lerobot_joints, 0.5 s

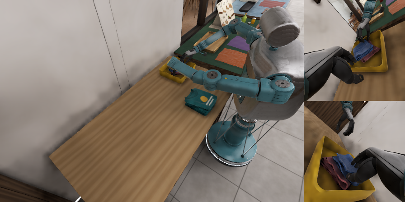R joints 94 73 -118 91 32 18 47, 563 -348 872, 43 30 -85, 69 50 52, 32, tips 16 23 124, 21 70 126, 4 70 125. L joints 91 -9 -80 29 111 -54 -52, 623 -116 935, 4 -16 -99, -22 96 -17, 47, tips 15 -16 124, 21 -78 125, 4 -78 125. Torso joints 264. Base. Camera 493 878 1719, 21 -63 -75, -97 -25 -7
{"right_j1.pos": 93.9, "right_j2.pos": 73.0, "right_j3.pos": -118.1, "right_j4.pos": 91.3, "right_j5.pos": 32.5, "right_j6.pos": 18.5, "right_j7.pos": 47.0, "right_grip.pos": 33, "right_thumb_x.pos": 15.5, "right_thumb_y.pos": 23.2, "right_thumb_z.pos": 124.4, "right_index_x.pos": 20.9, "right_index_y.pos": 70.3, "right_index_z.pos": 125.6, "right_middle_x.pos": 3.8, "right_middle_y.pos": 70.2, "right_middle_z.pos": 125.0, "left_j1.pos": 91.3, "left_j2.pos": -8.8, "left_j3.pos": -80.5, "left_j4.pos": 29.1, "left_j5.pos": 111.3, "left_j6.pos": -54.5, "left_j7.pos": -51.8, "left_grip.pos": 49, "left_thumb_x.pos": 15.1, "left_thumb_y.pos": -16.2, "left_thumb_z.pos": 124.1, "left_index_x.pos": 21.1, "left_index_y.pos": -77.9, "left_index_z.pos": 125.2, "left_middle_x.pos": 4.3, "left_middle_y.pos": -78.1, "left_middle_z.pos": 125.3, "t1.pos": 264.1, "forward.pos": 0.0, "left.pos": 0.0, "turn_left.pos": 0.0}

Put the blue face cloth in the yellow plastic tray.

{"right_j1.pos": 90.3, "right_j2.pos": 75.1, "right_j3.pos": -113.6, "right_j4.pos": 94.8, "right_j5.pos": 37.0, "right_j6.pos": 14.1, "right_j7.pos": 42.3, "right_grip.pos": 33, "right_thumb_x.pos": 15.6, "right_thumb_y.pos": 23.4, "right_thumb_z.pos": 124.4, "right_index_x.pos": 20.9, "right_index_y.pos": 70.8, "right_index_z.pos": 125.2, "right_middle_x.pos": 3.8, "right_middle_y.pos": 70.3, "right_middle_z.pos": 125.0, "left_j1.pos": 91.3, "left_j2.pos": -8.8, "left_j3.pos": -80.5, "left_j4.pos": 29.2, "left_j5.pos": 111.3, "left_j6.pos": -54.4, "left_j7.pos": -51.7, "left_grip.pos": 49, "left_thumb_x.pos": 15.1, "left_thumb_y.pos": -16.1, "left_thumb_z.pos": 124.0, "left_index_x.pos": 21.1, "left_index_y.pos": -77.8, "left_index_z.pos": 125.3, "left_middle_x.pos": 4.3, "left_middle_y.pos": -77.7, "left_middle_z.pos": 125.8, "t1.pos": 264.1, "forward.pos": 0.1, "left.pos": 0.2, "turn_left.pos": 0.0}
